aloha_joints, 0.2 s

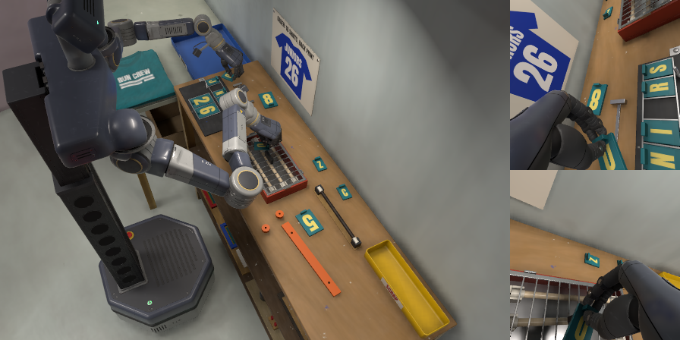R joints 29 68 -87 99 32 -96 89, 519 -109 123, 0 -1 -100, 91 -42 0, 2, tips 15 37 124, 24 54 126, 7 54 126, -10 43 56, -22 42 51. L joints 64 68 -85 80 86 -58 -45, 553 294 97, 12 8 -99, -61 79 -1, 2, tips 14 -37 124, 24 -54 126, 7 -55 125, -10 -43 56, -22 -42 51. Torso joints 635. Base. Camera 76 -962 1243, 25 55 -80, 91 -41 0
[1.111, 1.191, -1.478, 1.402, 1.508, -1.007, -0.789, 0.02, 0.014, -0.037, 0.124, 0.024, -0.054, 0.126, 0.007, -0.055, 0.125, -0.010, -0.043, 0.056, -0.022, -0.042, 0.051, 0.508, 1.194, -1.527, 1.724, 0.555, -1.681, 1.555, 0.02, 0.015, 0.037, 0.124, 0.024, 0.054, 0.126, 0.007, 0.054, 0.126, -0.010, 0.043, 0.056, -0.022, 0.042, 0.051, 0.635, 0.000, 0.000, 0.000]

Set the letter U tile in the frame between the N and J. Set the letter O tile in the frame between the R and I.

[1.099, 1.195, -1.481, 1.403, 1.499, -1.005, -0.774, 0.00, 0.016, -0.049, 0.120, 0.022, -0.047, 0.123, 0.006, -0.049, 0.122, -0.010, -0.044, 0.056, -0.022, -0.042, 0.051, 0.523, 1.192, -1.528, 1.725, 0.555, -1.669, 1.548, 0.00, 0.016, 0.050, 0.120, 0.023, 0.048, 0.123, 0.006, 0.048, 0.122, -0.010, 0.044, 0.056, -0.021, 0.041, 0.052, 0.635, -0.001, 0.007, 0.021]
